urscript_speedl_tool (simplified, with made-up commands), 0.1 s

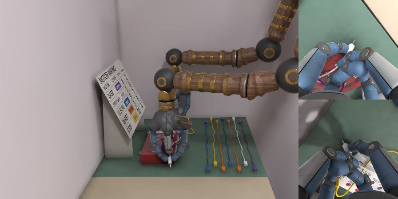R 99 561 1820, 0 100 1, -12 1 -99, 0, tips 0 17 150, 14 0 179, 0 -25 112, -14 -1 178. L 40 562 1337, 1 100 0, -13 0 -99, 0, tips 0 -17 151, 13 0 178, 0 24 112, -14 1 179. Base. Camera 600, -2 25 97, 100 6 0

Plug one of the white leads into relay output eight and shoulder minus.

right: speedl(in_tool([-0.001, 0.004, -0.076, 0.00, 0.00, 0.00]), a=5)
right: rq_move(255)
right: set_thumb([0.000, 0.000, 0.000])
right: set_index([0.000, 0.000, 0.000])
right: set_middle([0.000, 0.000, 0.000])
right: set_ring([0.000, 0.000, 0.000])
left: speedl(in_tool([0.001, -0.008, -0.073, 0.00, 0.00, 0.00]), a=5)
left: rq_move(254)
left: set_thumb([0.000, 0.000, 0.000])
left: set_index([0.000, 0.000, 0.000])
left: set_middle([0.000, 0.000, 0.000])
left: set_ring([0.000, 0.000, 0.000])
set_base([0.000, 0.000, 0.00])
